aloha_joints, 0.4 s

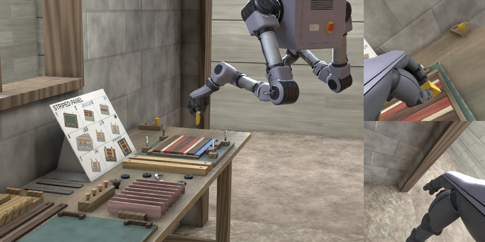R joints 6 20 122 17 -90 11, 479 -340 237, 0 0 -100, 100 0 0, 96, tips 15 -12 123, 26 105 124, 5 106 125, -16 106 122, -40 102 103. L joints -36 1 135 -24 -67 47, 278 335 148, 10 -2 -99, -75 -66 -6, 9, tips 15 -34 124, 21 -59 125, 5 -58 126, -12 -43 55, -28 -40 51. Torso joints 582. Base. Camera -1678 1656 597, 83 -52 -20, -53 -85 1
[-0.623, 0.015, 2.361, -0.418, -1.163, 0.814, 0.09, 0.015, -0.034, 0.124, 0.021, -0.059, 0.125, 0.005, -0.058, 0.126, -0.012, -0.043, 0.055, -0.028, -0.040, 0.051, 0.106, 0.350, 2.132, 0.300, -1.565, 0.184, 1.00, 0.015, -0.012, 0.123, 0.026, 0.105, 0.124, 0.005, 0.106, 0.125, -0.016, 0.106, 0.122, -0.040, 0.102, 0.103, 0.582, 0.000, 0.000, 0.000]

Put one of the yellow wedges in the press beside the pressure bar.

[-1.045, 0.111, 2.393, -0.525, -0.822, 1.114, 0.00, 0.020, -0.070, 0.107, 0.021, -0.041, 0.117, 0.005, -0.039, 0.116, -0.012, -0.042, 0.056, -0.027, -0.039, 0.051, 0.108, 0.348, 2.131, 0.297, -1.565, 0.182, 1.00, 0.015, -0.012, 0.123, 0.026, 0.105, 0.124, 0.005, 0.106, 0.125, -0.016, 0.106, 0.122, -0.040, 0.102, 0.103, 0.582, 0.000, 0.000, 0.000]
